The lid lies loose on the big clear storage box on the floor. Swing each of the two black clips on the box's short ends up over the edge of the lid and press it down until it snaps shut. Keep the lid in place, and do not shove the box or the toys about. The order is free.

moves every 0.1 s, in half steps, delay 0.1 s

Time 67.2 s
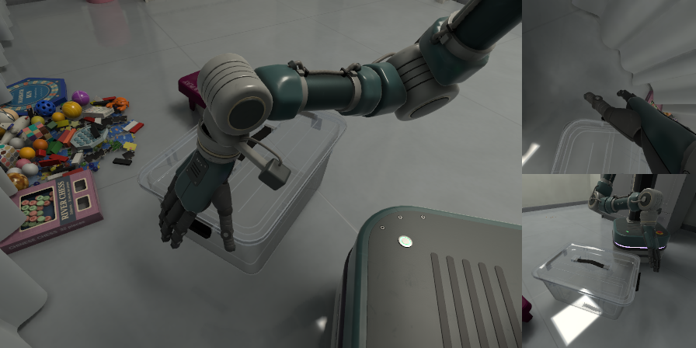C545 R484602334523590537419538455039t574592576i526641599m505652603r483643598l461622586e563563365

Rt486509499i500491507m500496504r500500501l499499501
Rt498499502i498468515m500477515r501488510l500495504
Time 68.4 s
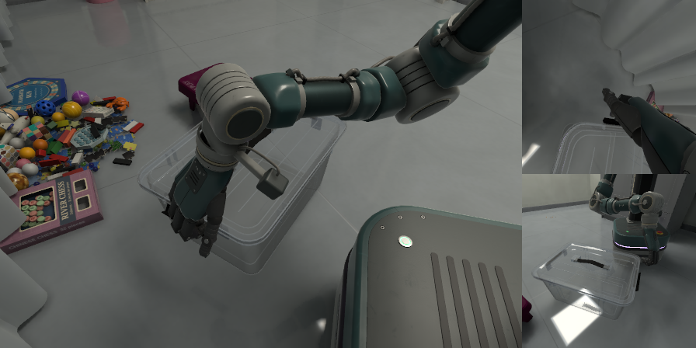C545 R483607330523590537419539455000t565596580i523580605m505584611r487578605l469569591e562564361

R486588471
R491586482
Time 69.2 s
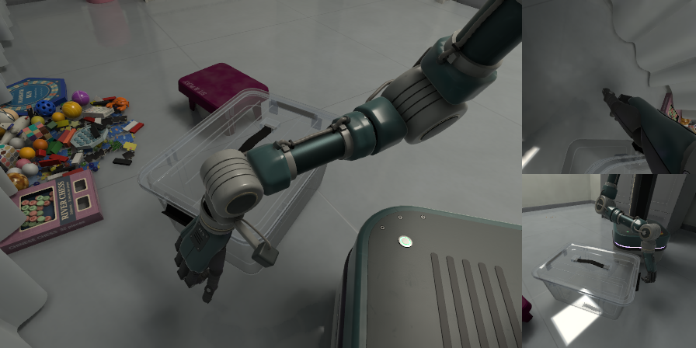C545 R483632329523590537419539456000t565596580i523580605m505584611r487578605l469569591e564567356

R517500523
R511494519
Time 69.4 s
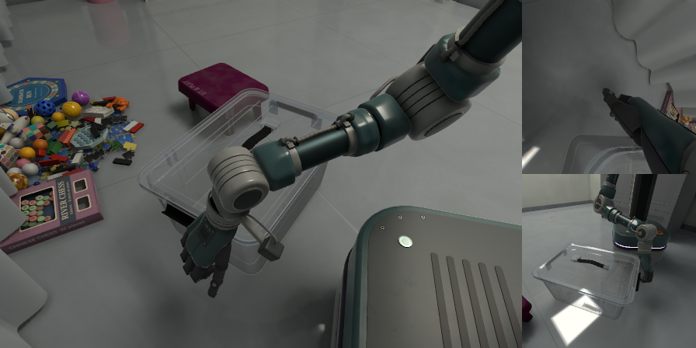C545 R484633331522590537419538455000t565596580i523580605m505584611r487578605l469569591e566566358

R510492513
R504490505
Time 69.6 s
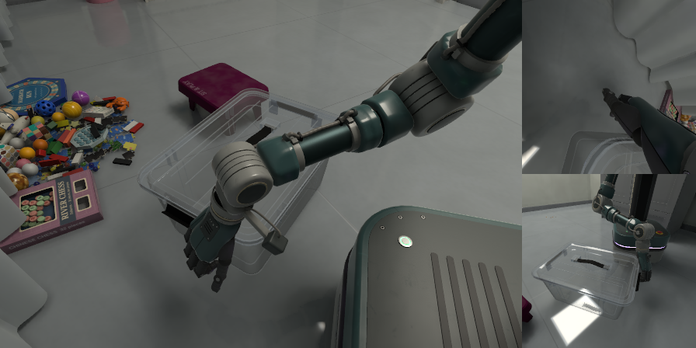C545 R485632333522590537419538455000t565596580i523580605m505584611r487578605l469569591e567566359

R500490500
R495492494
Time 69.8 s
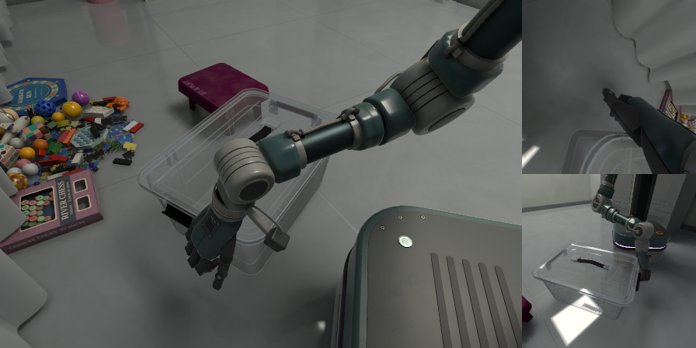C545 R485631333523590537419539455000t565596580i523580605m505584611r487578605l469569591e567566360

R492490489
R490488487l499499500
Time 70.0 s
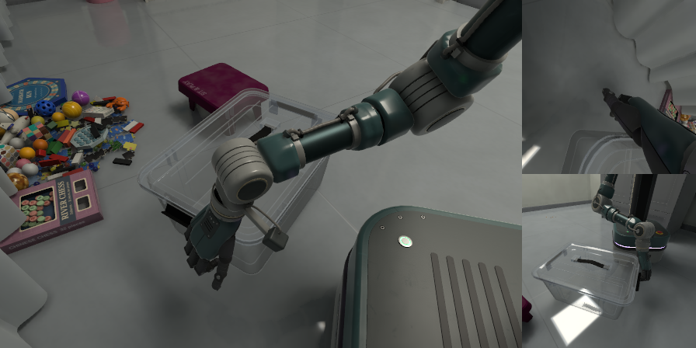C545 R485631332523590537419539455000t565596580i523580605m505584611r487578605l469569591e566566359

R490484487
R492480486
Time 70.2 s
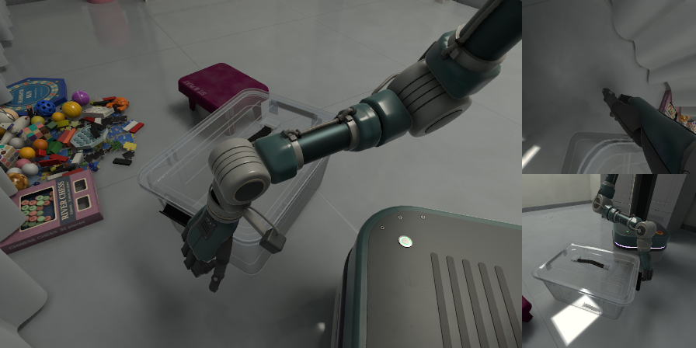C545 R484629331523590537419539455000t565596580i523580605m505584611r487578605l469569591e565566358

R490476487
R494476489
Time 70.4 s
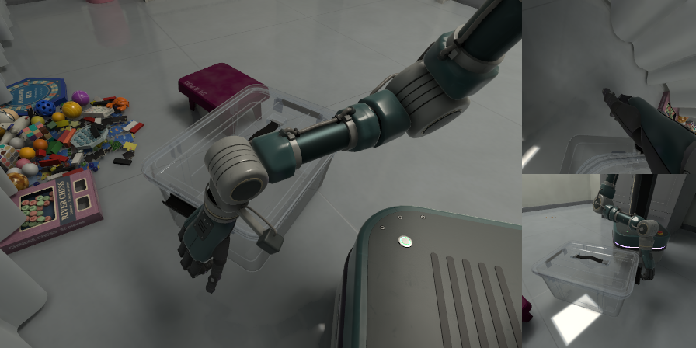C545 R483627329522590537419538455000t565596580i523580605m505584611r487578605l468569591e564566358

R496474495
R502476499
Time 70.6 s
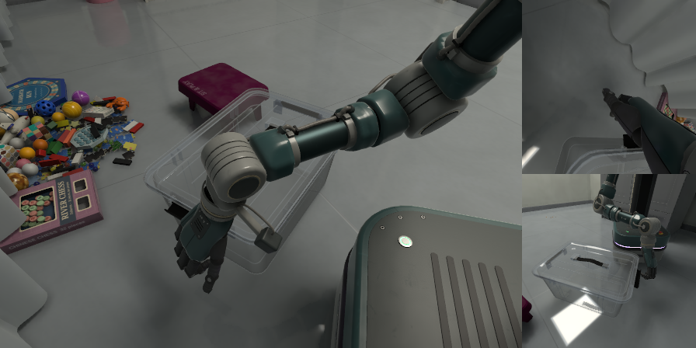C545 R482624329522590537419538455000t565596580i523580605m505584611r487578605l468568591e564566358

R502476503
R504480505
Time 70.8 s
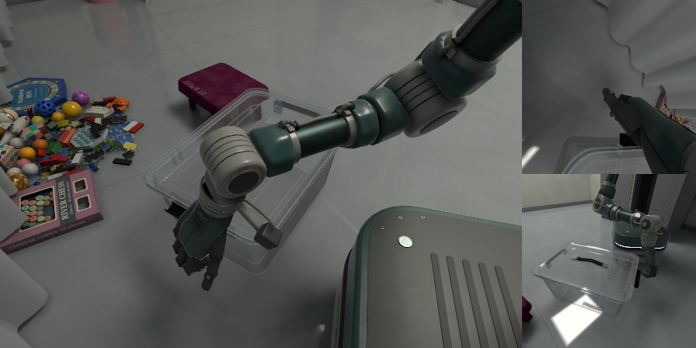C545 R483622329522590537419538455000t565596580i523580605m505584611r487578605l468568591e564566359

R504484505
R505490506
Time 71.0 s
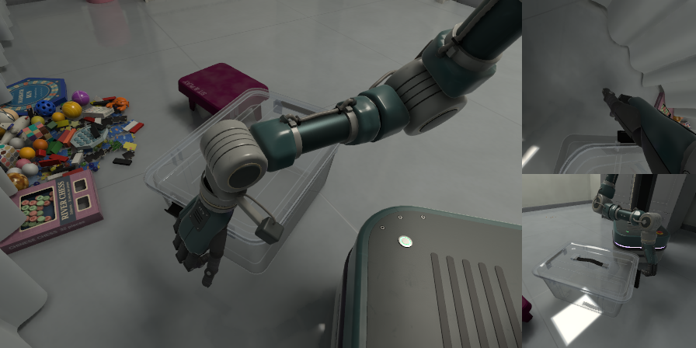C545 R483620330522590537419538455000t565596580i523580605m505584611r487578605l468568591e564566359

R505494506
hold
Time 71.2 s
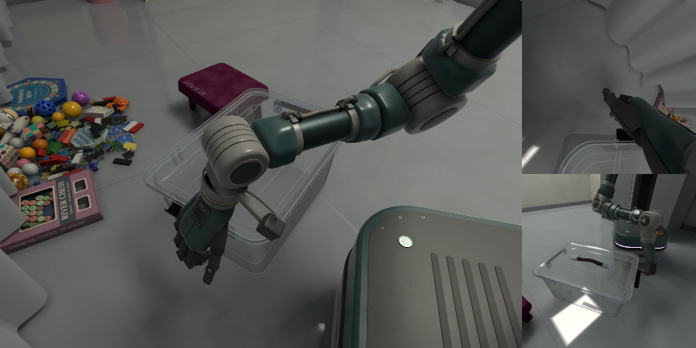C545 R483620330522590537419538455000t565596580i523580605m505584611r487578605l468568591e565566360

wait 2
R502500503
R504500505
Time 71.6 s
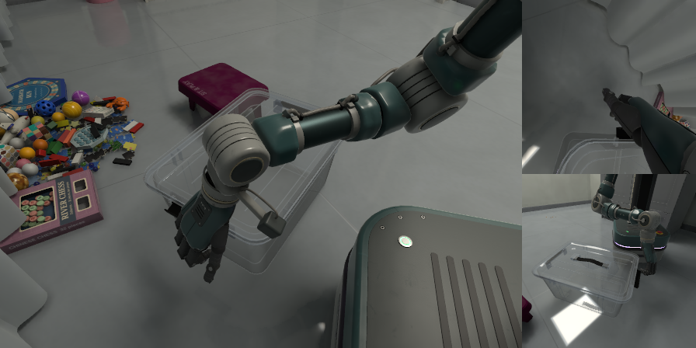C545 R484620330523590537419538455000t565596580i523580605m505584611r487578605l468568591e565565360

hold
hold
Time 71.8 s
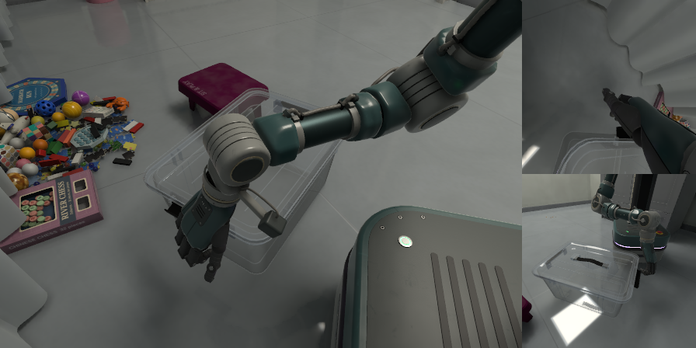C545 R484620331522590537419538455000t565596580i523580605m505584611r487579605l468568591e565565360

Rr500499501
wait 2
R502500503r500498500
R504500505
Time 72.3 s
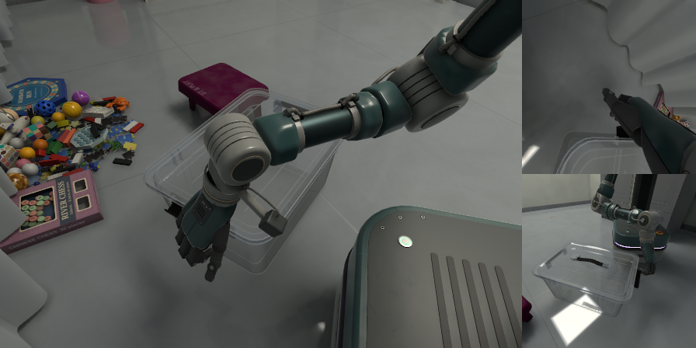C545 R484620331522590537419538455000t565596580i523580605m505584611r487580606l468568591e565565361

R504500505r500497499
hold
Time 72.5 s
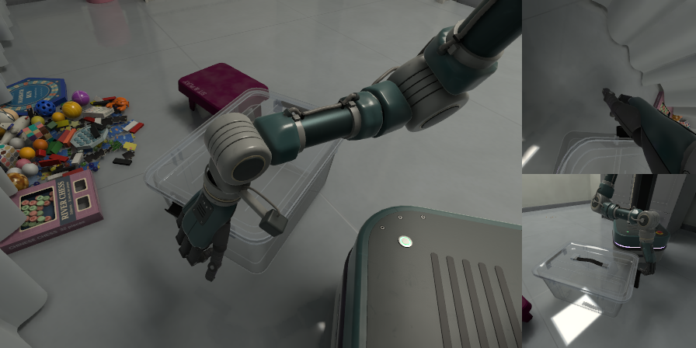C545 R484620331522590537419538455000t565596580i523580605m505584611r487580606l468568591e566565361

Rr500497499
Rr500496499
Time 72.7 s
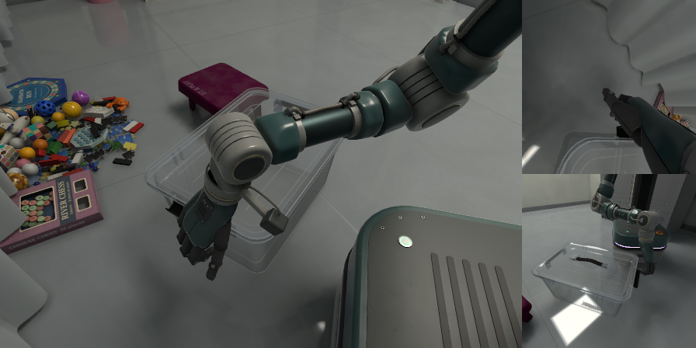C545 R484620332523590537419539455000t565596580i523580605m505584611r487580606l468568591e566565361

R500498497
R501498482
R499502466
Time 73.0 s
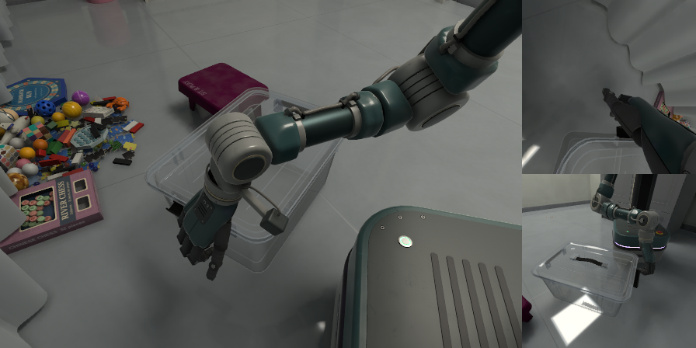C545 R484620331523590537419539455000t565596580i523580605m505584611r487578606l468568591e565565360

R498520467r499500500
R496540481r500502501
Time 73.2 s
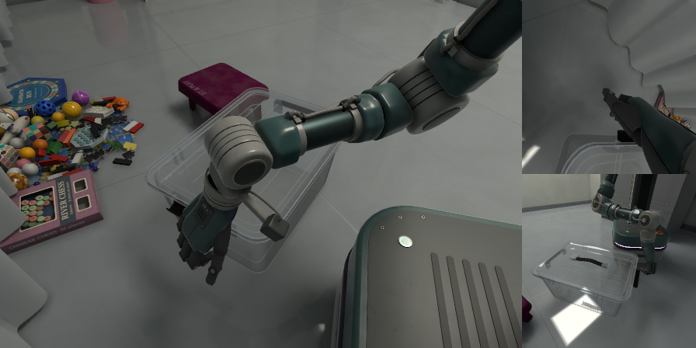C545 R484620327523590537419539455000t565596580i523580605m505584611r487576605l468568591e565566358

R500548497
R507542510
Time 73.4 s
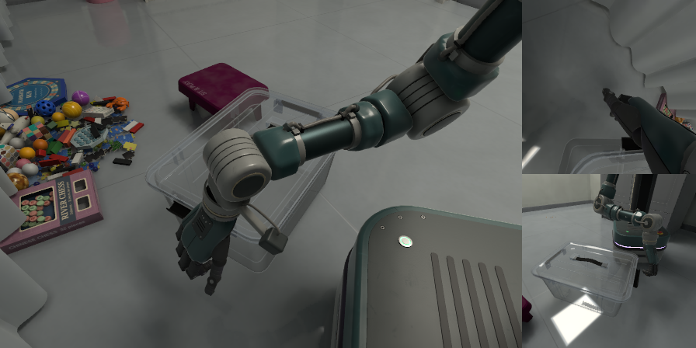C545 R484625326523590537419539456000t565596580i523580605m505584611r487577606l468568591e565567356

R515526521
R517512527
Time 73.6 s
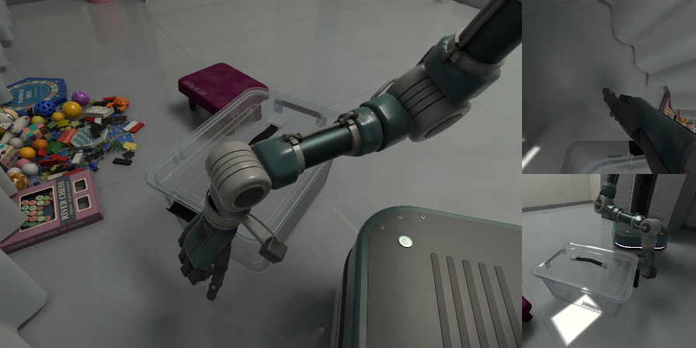C545 R485629328523590537419539455000t565596580i523580605m505584611r487578606l468568591e566567357

R514498522
R510492513
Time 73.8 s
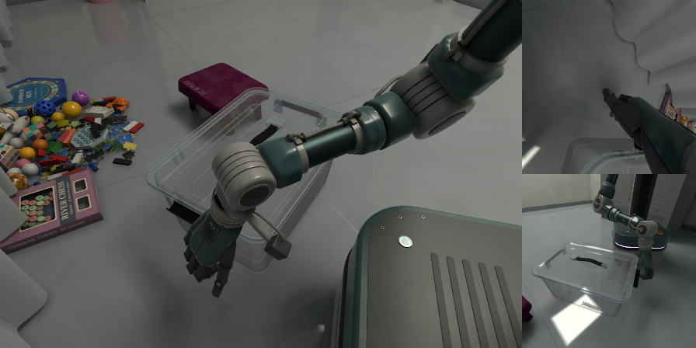C545 R487630331523590537419539455000t565596580i523580605m505584611r487578606l468568591e568566359

R504486505
R499482498
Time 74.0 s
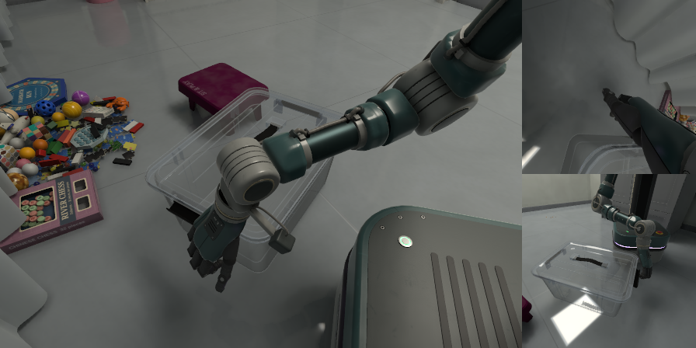C545 R487629331523590537419539455000t565596580i523580605m505584611r487578606l468569591e569566360

R495480494
R494480492
